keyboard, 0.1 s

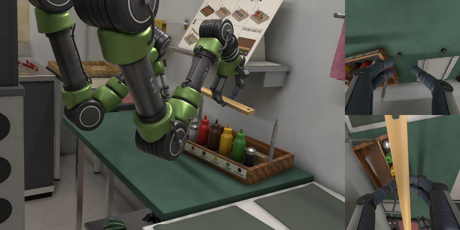R 198 279 1165, 4 98 20, -85 14 -51, 20, tips 0 -18 144, 12 19 146, -12 19 146. L -15 339 1401, 23 96 15, -38 -5 92, 36, tips 0 27 146, 12 -26 147, -12 -26 147. Base. Camera 532, 3 28 96, 100 -10 0

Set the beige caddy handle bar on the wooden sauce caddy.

R> x15 L> x1 B -1 -11 0.0
